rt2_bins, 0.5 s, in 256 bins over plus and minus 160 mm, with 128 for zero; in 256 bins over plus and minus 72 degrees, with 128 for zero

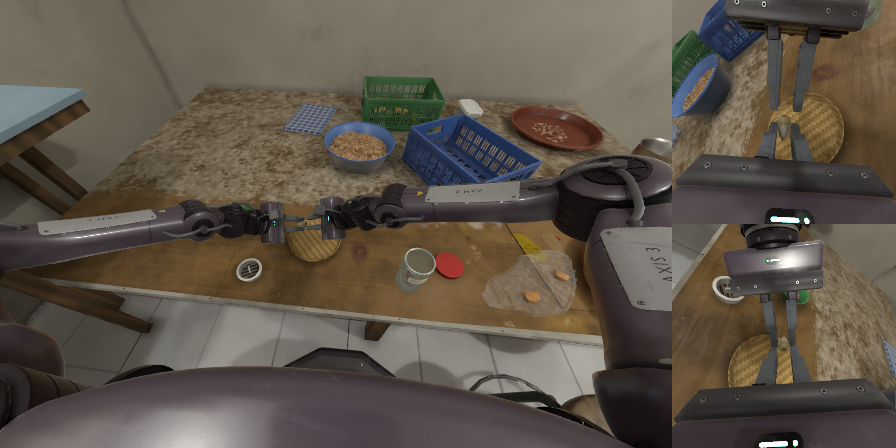R 533 118 145, 29 72 -63, 84 13 53, 18. L 540 156 123, 49 -62 -62, -84 -12 -53, 18. Base. Head 5 52. Camera 129 8 669, 61 5 -79, 9 -100 0

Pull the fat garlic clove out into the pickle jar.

0 131 138 120 127 127 127 214 128 128 128 128 128 128 223 128 128 128 128 128
